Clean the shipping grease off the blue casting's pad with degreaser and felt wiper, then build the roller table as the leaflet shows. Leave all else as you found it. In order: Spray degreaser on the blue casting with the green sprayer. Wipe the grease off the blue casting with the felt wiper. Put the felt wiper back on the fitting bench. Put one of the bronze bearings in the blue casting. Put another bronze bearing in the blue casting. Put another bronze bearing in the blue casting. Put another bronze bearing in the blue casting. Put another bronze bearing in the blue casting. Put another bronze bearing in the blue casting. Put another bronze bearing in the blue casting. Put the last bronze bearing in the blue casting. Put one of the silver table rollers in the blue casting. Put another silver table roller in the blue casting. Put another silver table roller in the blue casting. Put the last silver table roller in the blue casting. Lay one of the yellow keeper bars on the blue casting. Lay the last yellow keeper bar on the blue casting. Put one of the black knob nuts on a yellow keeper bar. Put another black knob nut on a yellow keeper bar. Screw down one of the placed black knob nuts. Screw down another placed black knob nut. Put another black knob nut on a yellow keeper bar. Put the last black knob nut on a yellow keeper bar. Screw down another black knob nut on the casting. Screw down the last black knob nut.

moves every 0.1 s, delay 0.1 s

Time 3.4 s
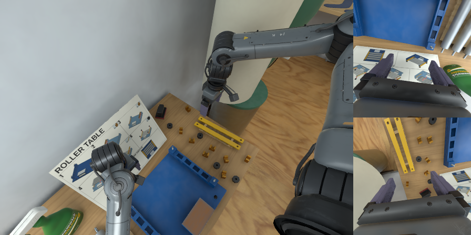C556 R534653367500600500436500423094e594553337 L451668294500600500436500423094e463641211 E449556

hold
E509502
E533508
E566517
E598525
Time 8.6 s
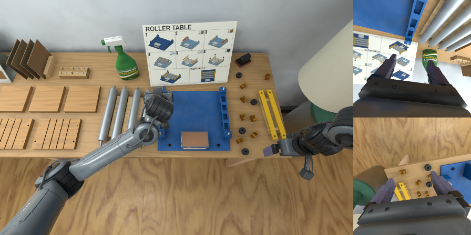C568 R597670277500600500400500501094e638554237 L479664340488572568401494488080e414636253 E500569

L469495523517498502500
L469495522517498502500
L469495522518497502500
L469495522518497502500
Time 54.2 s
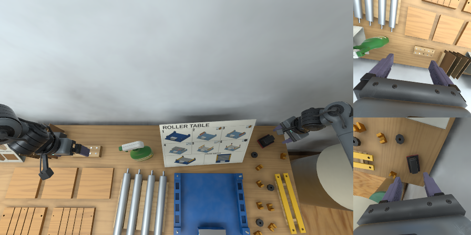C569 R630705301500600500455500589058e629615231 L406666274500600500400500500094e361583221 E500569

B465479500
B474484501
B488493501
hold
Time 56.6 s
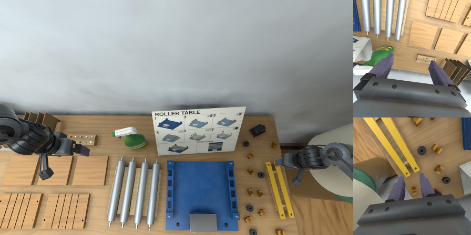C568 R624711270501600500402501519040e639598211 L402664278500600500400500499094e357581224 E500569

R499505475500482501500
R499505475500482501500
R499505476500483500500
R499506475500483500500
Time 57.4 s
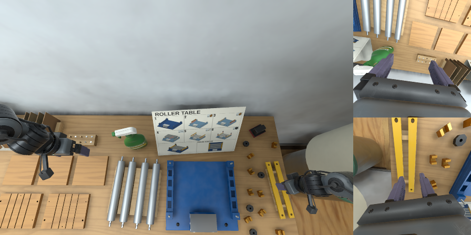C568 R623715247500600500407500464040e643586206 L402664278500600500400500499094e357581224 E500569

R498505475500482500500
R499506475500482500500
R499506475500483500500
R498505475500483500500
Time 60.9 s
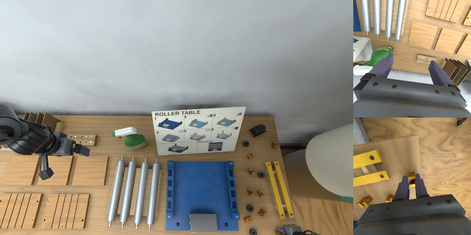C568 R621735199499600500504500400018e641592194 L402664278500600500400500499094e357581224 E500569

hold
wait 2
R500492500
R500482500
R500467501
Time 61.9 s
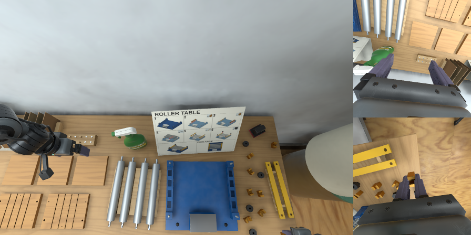C568 R614715200499600500499500400018e645575203 L402664278500600500400500499094e357581224 E500569

R467493508500516500500
R460498509500518500500
R452500511500518500500
R449500512500518500500
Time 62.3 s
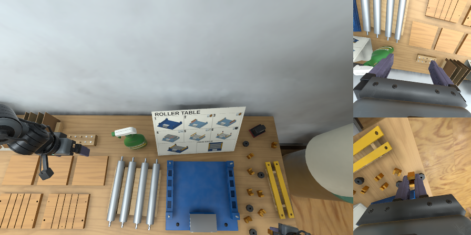C568 R599713203500600500477500403018e645578202 L402664278500600500400500499094e357581224 E500569

R450500512500518501500
R450500512500518501500
R449500511500518500500
R449500511500518500500
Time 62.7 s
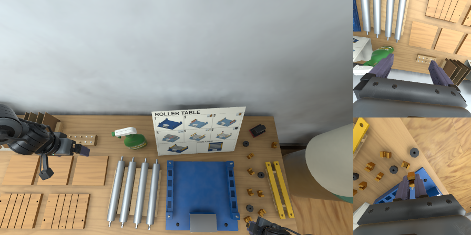C568 R574713209499600500448500415018e639597193 L402664278500600500400500499094e357581224 E500569

R449500511500518500500
R449500512500518500500
R449500512500518500500
R450500511500518500500
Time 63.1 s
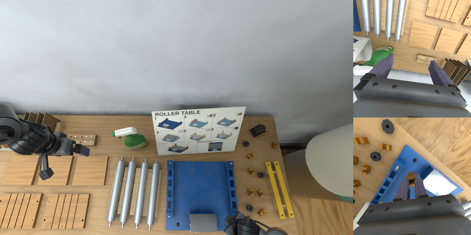C568 R551713214499600500426500432018e626616185 L402664278500600500400500499094e357581224 E500569

R450499511500518500500
R449499512500518500500
R449500512500518500500
R449500512500518500500
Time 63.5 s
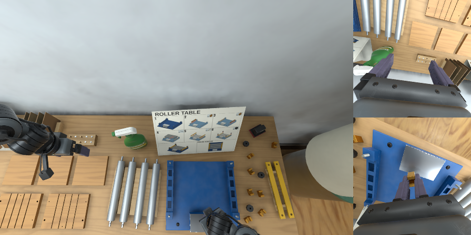C568 R529713219500600500410500455018e609632187 L402664278500600500400500499094e357581224 E500569

R449500511500518501500
R450499511500517501500
R452499510500518500500
R460500509500518500500
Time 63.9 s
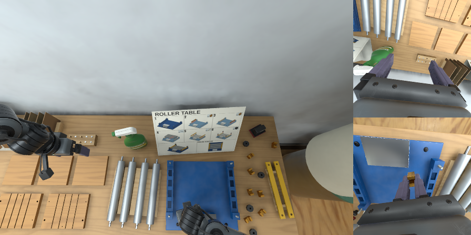C568 R509713223500600500402500478018e596641194 L402664278500600500400500499094e357581224 E500569

R468503507500517500500
R471512506500511500500
R471520507500505500500
R481521505
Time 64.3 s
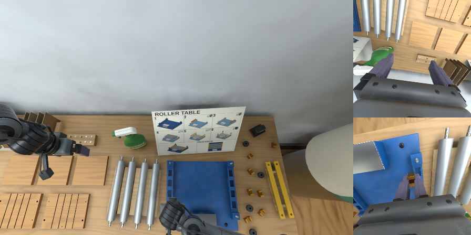C568 R493718227500600500400500499018e577648200 L402664278500600500400500499094e357581224 E500569

R494518501
R501511499500500501500
R501503500
hold
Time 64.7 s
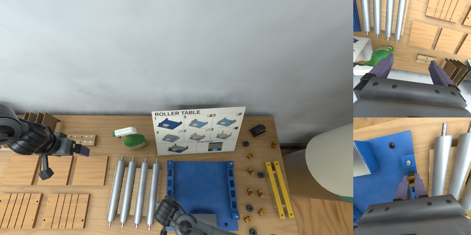C568 R491724227500600500400500500018e574648199 L402664278500600500400500499094e357581224 E500569

hold
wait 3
R500501500500501499500
R500503500
R500504500
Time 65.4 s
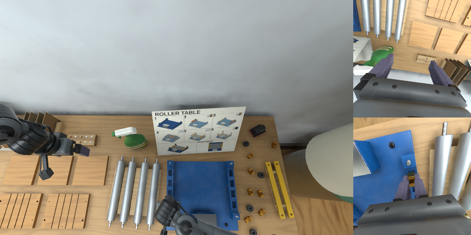C568 R491724227500600500400500501018e574648199 L402664278500600500400500499094e357581224 E500569

R500506500
R500507500
R500508500
R500510500
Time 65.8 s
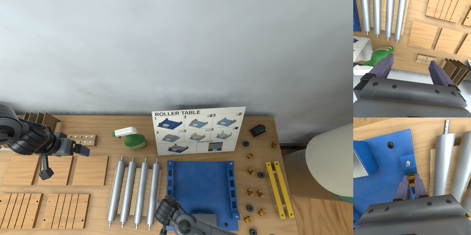C568 R491726228500600500400500501018e573648199 L402664278500600500400500499094e357581224 E500569

R501512500
R501514499
R501516499
R501515499
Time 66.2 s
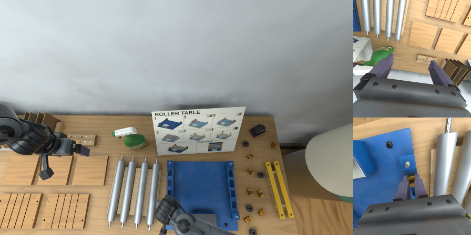C568 R491728228500600500400500501018e572648198 L402664278500600500400500499094e357581224 E500569

R501513499
R501507499
R501501499
R501499499
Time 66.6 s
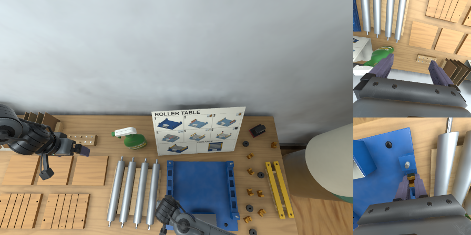C568 R491729228500600500400500501018e572649198 L402664278500600500400500499094e357581224 E500569

hold
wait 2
R501499499500500500519
hold
hold
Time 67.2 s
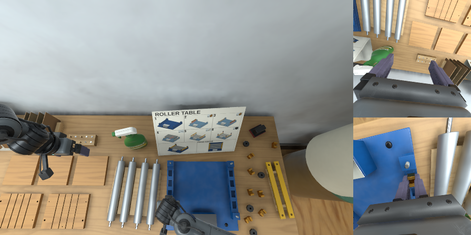C568 R491728228500600500400500501018e573648198 L402664278500600500400500499094e357581224 E500569

hold
hold
hold
R499499500
R500492500
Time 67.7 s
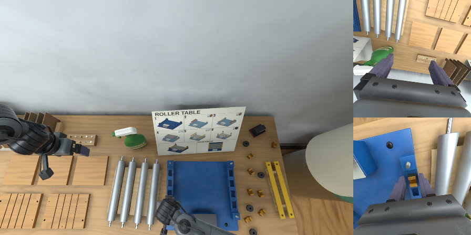C568 R491728227500600500400500501037e573648198 L402664278500600500400500499094e357581224 E500569

R502483500
R511474498
R521470496500499500504
R522479496500492500500
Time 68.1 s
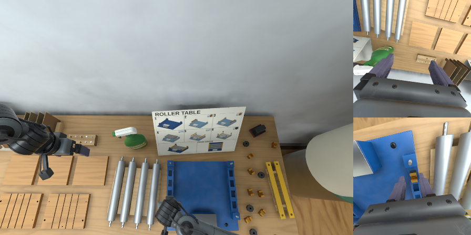C568 R494719227500600500400500500037e580647199 L402664278500600500400500499094e357581224 E500569

R517491497500484499500
R516497497500481499500
R520499497500482500500
R525500495500482500500
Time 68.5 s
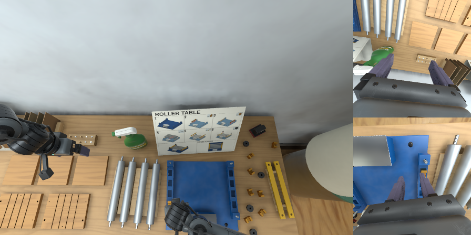C568 R502715226501600501402501481041e586645198 L402664278500600500400500499094e357581224 E500569

R528500494500482500500
R529500495500482500500
R530500495499482500500
R530500495500482500500
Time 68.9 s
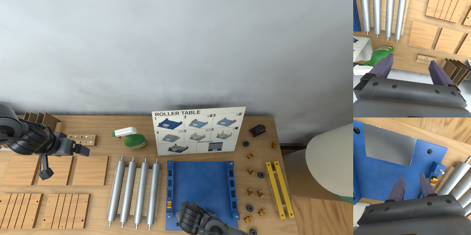C568 R515715223500600501412500452041e599639191 L402664278500600500400500499094e357581224 E500569

R530501494500482500500
R530501495500482500500
R529500494500482500500
R530500495500482499500e523483499
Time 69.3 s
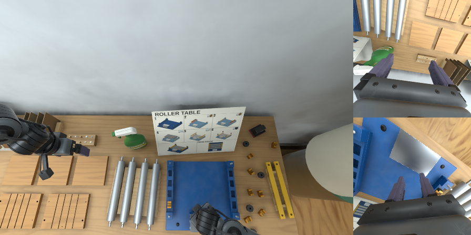C568 R527715221500600500427500432041e607634187 L402664278500600500400500499094e357581224 E500569

R530500495500482500500e523483502
R530500495500482500500e523481503
R530500494500482500500e523480506
R529500495500482500500
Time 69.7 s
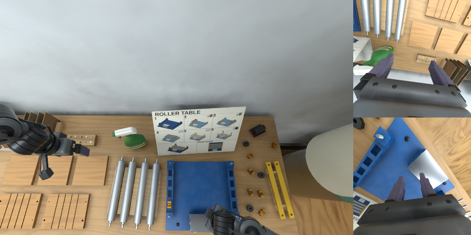C568 R542715218500600500452500412041e620623189 L402664277500600500400500499094e357580224 E500569

R529500495500482500500
R530500494500482500500
R530501494500482500500
R530500495500482500500
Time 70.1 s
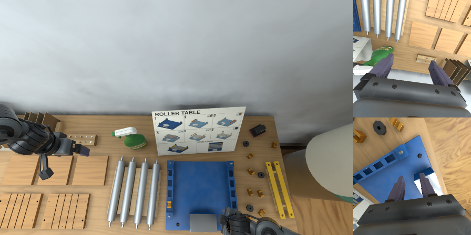C568 R555715216500600501478501402041e630613194 L402664278500600500400500499094e357580224 E500569

R529500495500482500500
R530500494500482500500
R529500494500482500500
R527501495500482500500
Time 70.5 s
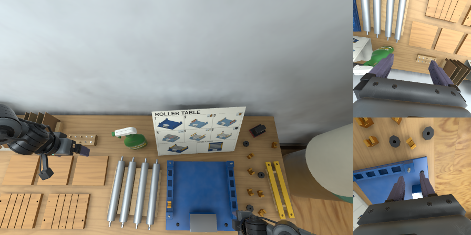C568 R568715214500600500506501400041e637602198 L402664278500600500400500499094e357580224 E500569

R523501496500482500500
R519501497500482500500
R516504497500483500500
R520513496500488500500
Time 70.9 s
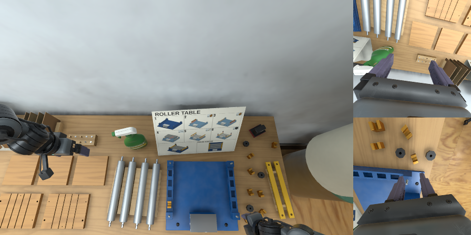C568 R578715212500600500533500406041e640595200 L402664278500600500400500499094e357581224 E500569

R525521495500493499500
R517522497
R504519499
R499511500
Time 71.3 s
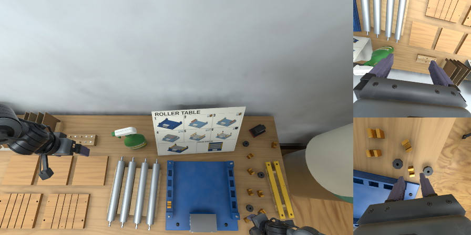C568 R586724211500600500542500409041e639598199 L402664278500600500400500499094e357581224 E500569

R500504500
hold
hold
hold
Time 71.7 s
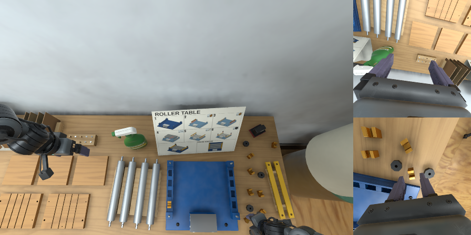C568 R586726211500600500542500409041e639599199 L402664278500600500400500499094e357581224 E500569

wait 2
R499504500
R499509500
R499515501499500501500
R499519501
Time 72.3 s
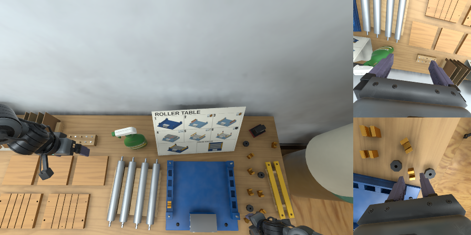C568 R585728211500600500542500409041e638600199 L402664278500600500400500499094e357581224 E500569

R500517501
R499511500500500500468
R500506500
hold
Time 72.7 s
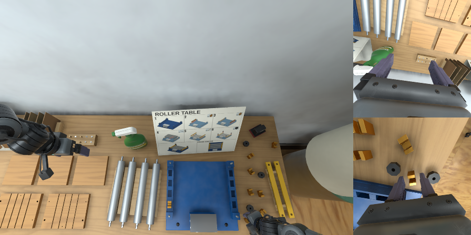C568 R585735211499600499542500409041e635605198 L402664278500600500400500499094e357581224 E500569

hold
hold
hold
hold
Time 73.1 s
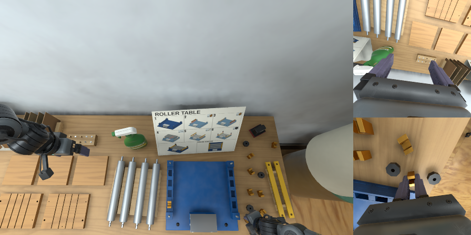C568 R585735211499600500542500409018e635606198 L402664278500600500400500499094e357581224 E500569

hold
R500492500
R500481500
R501466500
R498454501
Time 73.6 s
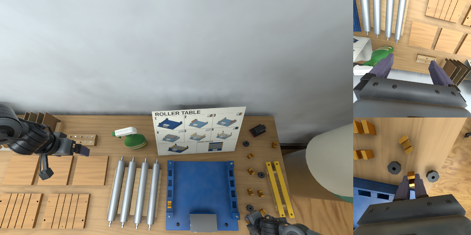C568 R585731211500600500542500409018e637603199 L402664278500600500400500499094e357581224 E500569

R488453504500499501500
R476461507500497501500
R470475509500491500500
R468488510500485500500
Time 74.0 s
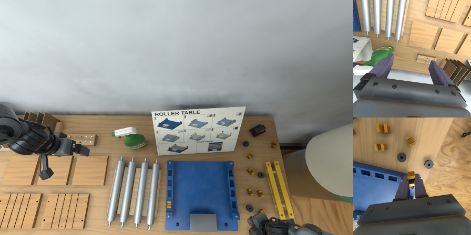C568 R578711213499600500545500411018e641593202 L402664278500600500400500499094e357581224 E500569

R460496512500482500500
R452499515500482500500
R447500516500482500500
R447500516500482500500
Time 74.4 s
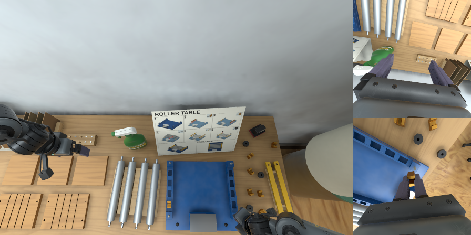C568 R559709219499600500567500426018e632612203 L402664278500600500400500499094e357581224 E500569

R448501516500482500500
R451501516500483500500e443554507
R461500512500486499500e448543505
R473500508500490499500
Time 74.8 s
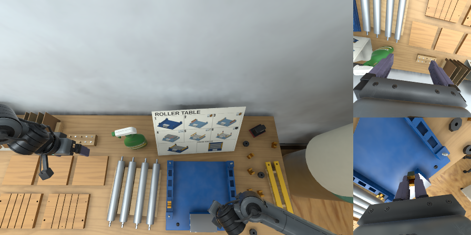C568 R537709226499600500584501446018e610634205 L402664278500600500400500499094e357580224 E500569

R477499507500492500500e459524479
R479500507500492500500e451521451
R477501504499491500500e447516447
R467500507500488499500e442513465
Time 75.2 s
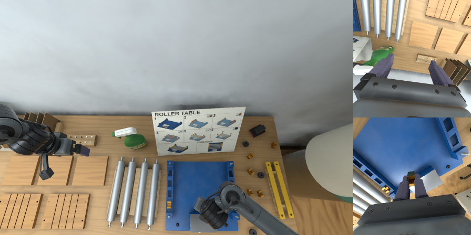C568 R527709229499600499591501458018e589643190 L402664277500600500400500499094e357581224 E500569

R455499514501484499500e445512489
R449500516500482500500e456511508
R452500515500481500500e468508520
R461501513501482500500e480506525
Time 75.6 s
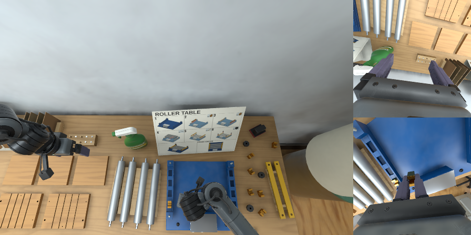C568 R510709234500600499597500477018e572647188 L402664278500600500400500499094e357581224 E500569

R468506510500484501500e491506529
R473520508500491501500e502504547
R477531507e509501559
R490530505500500500500
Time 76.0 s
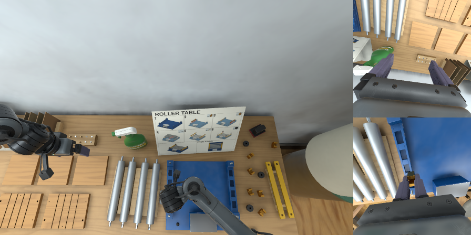C568 R493715239500600500600500500018e567649210 L402664277500600500400500499094e357581224 E500569

R499522500
R501511498
R501503500
hold
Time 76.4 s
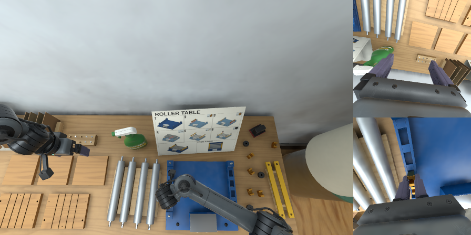C568 R491723240500600499600500500018e569648217 L402664278500600500400500499094e357581224 E500569

hold
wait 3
R500501500
R500503500501500501500
R500505500
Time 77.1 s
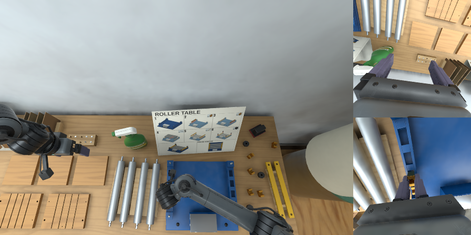C568 R491724239500600499600500500018e570648218 L402664278500600500400500499094e357581224 E500569

R500505500
R499507500
R499509500
R500510500
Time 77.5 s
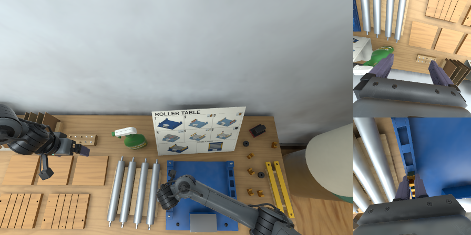C568 R491726239499600500600501500018e571648220 L402664278500600500400500499094e357581224 E500569

R500511500
R501513500
R501513500
R501514500500500500500
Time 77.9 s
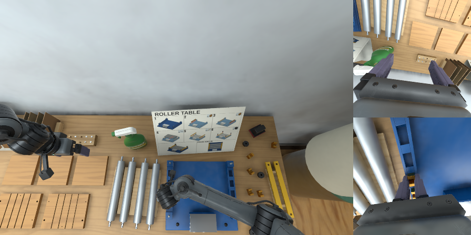C568 R491728239499600500600501500018e570647222 L402664278500600500400500499094e357581224 E500569

R501512500
R501506500
R501500500
R501499500
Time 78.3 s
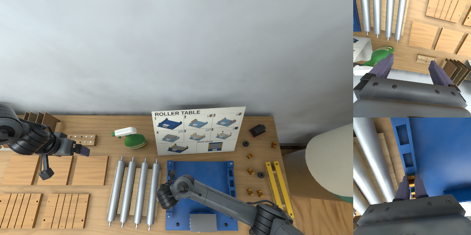C568 R491728239500600500600500500018e570648222 L402664278500600500400500499094e357581224 E500569

hold
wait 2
R501499500500500500519
hold
hold
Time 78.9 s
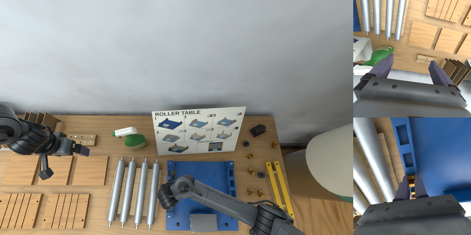C568 R491728239499600500600501500018e571647222 L402664278500600500400500499094e357580224 E500569

hold
hold
hold
R500499500
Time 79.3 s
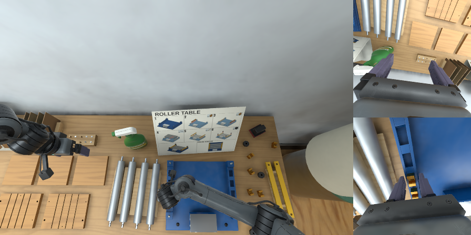C568 R491728239499600500600501500037e571647222 L402664278500600500400500499094e357581224 E500569

R500492500
R501485499
R510477497
R523474495500501500504
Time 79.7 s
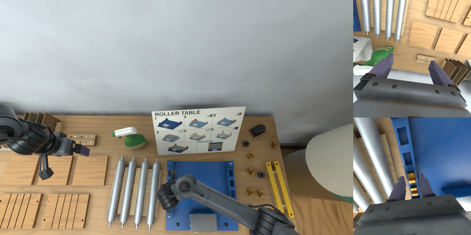C568 R493722239499600500600501500037e572648216 L402664278500600500400500499094e357581224 E500569

R536482493500507499500
R543493493500512499500
R548499492500513500500
R550500491500512500500
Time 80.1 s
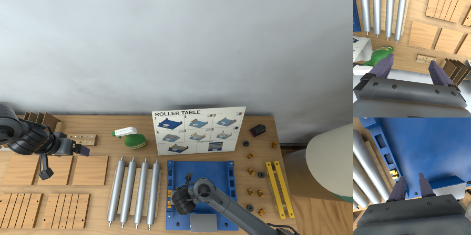C568 R511717236499600500599501485041e585646204 L402664278500600500400500499094e357580224 E500569

R551500490500511500500
R550500490500510500500
R550500491500510500500e548472492
R550501490499511500500e546469491
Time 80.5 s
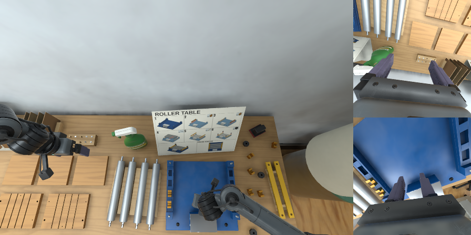C568 R531717232499600500596501471041e602639202 L402664278500600500400500499094e357580224 E500569

R550501489499511500500
R551500491500511500500
R551500491500511500500
R551500490500511500500
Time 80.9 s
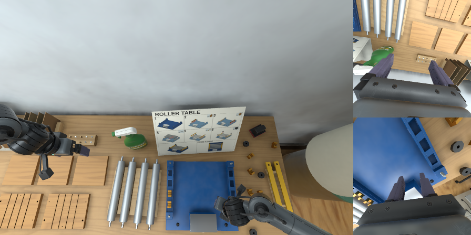C568 R553717228499600500589500455041e622623199 L402664278500600500400500499094e357581224 E500569

R550500490500510500500
R550500491500510500500
R550500491500511500500
R550500491500511499500
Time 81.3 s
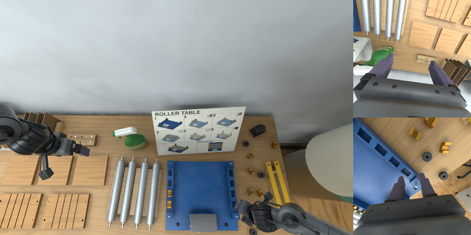C568 R575717224499600500581501441041e636605198 L402664278500600500400500499094e357581224 E500569

R549501490500512499500
R546503491500513500500
R541510492500509500500
R534517494500505500500
